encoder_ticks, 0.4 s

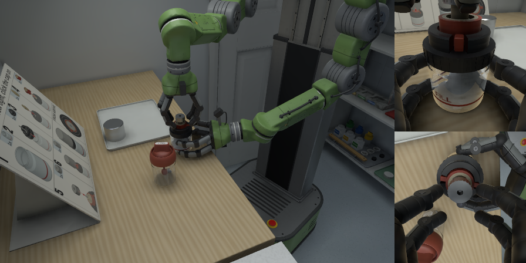R joints -22 0 73 31 132 131 3, 524 -20 117, 1 0 -100, -88 48 0, 36, tips 19 -26 146, 18 26 147, -18 26 146, -18 -26 146. L joints -17 -14 4 86 109 -28 -10, 512 -37 30, 75 -64 -14, -65 -76 0, 57, tips 18 35 145, 18 -39 147, -18 -39 147, -18 35 145. Torso joints 725. Base. Camera 962 533 571, -55 -61 -58, -74 68 -1
1800,2043,2884,2406,3554,3539,2082,36,19,-26,146,18,26,147,-18,26,146,-18,-26,146,1854,1886,2096,3025,3294,1735,1931,57,18,35,145,18,-39,147,-18,-39,147,-18,35,145,725,0,0,2048

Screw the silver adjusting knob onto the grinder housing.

1794,1973,2995,2339,3588,3492,1499,36,19,-27,146,18,26,147,-18,26,147,-18,-26,147,1855,1888,2093,3023,3302,1733,1925,42,18,3,135,18,8,129,-18,8,128,-18,-9,128,725,0,0,2048
